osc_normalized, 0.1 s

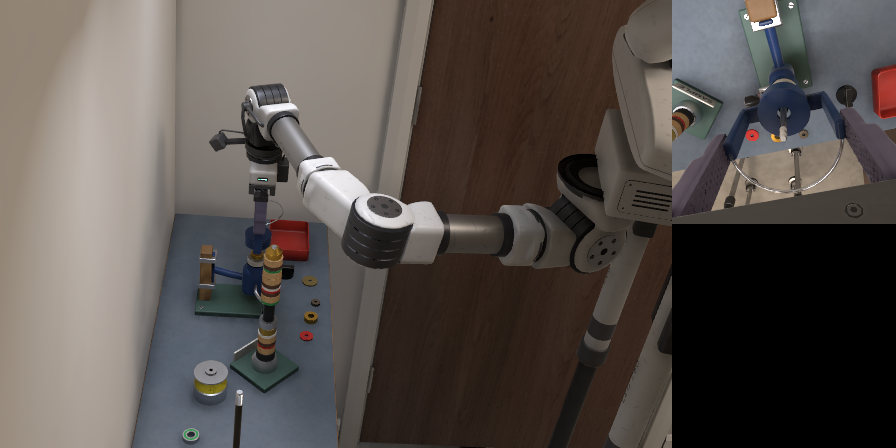R 786 -128 218, 0 0 -100, 18 -98 0, 87. Camera 544 1287 1189, 6 -82 -56, -98 -14 10

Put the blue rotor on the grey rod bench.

[0.003, 0.000, 0.110, 0.000, 0.000, 0.000, -0.40]
